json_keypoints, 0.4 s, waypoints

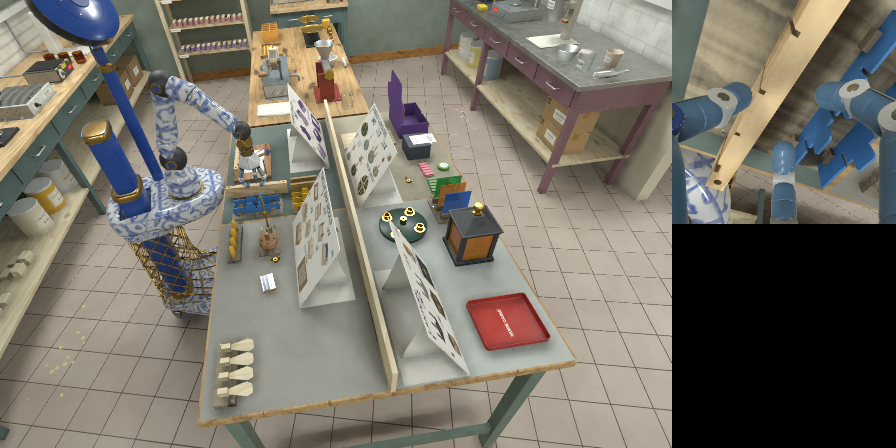R 363 -163 86, 0 0 -100, -25 -97 0, 50, tips 0 -33 147, 29 16 147, -29 16 147. Base. Camera 295 -1551 1095, 21 69 -70, 94 -34 -6
{"arm": {"points": [362.2, -162.6, 205.8, 371.4, -129.3, 85.6, 353.6, -197.0, 85.9], "thumb": [0.0, -33.0, 146.5], "index": [28.6, 16.3, 146.7], "middle": [-28.7, 16.4, 146.5]}, "base": [0.0, 0.0, 0.000]}

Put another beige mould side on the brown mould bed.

{"arm": {"points": [361.5, -163.7, 172.6, 369.2, -135.4, 52.5, 354.1, -193.0, 52.7], "thumb": [0.0, -26.9, 146.5], "index": [23.6, 14.3, 146.7], "middle": [-24.7, 14.4, 146.5]}}
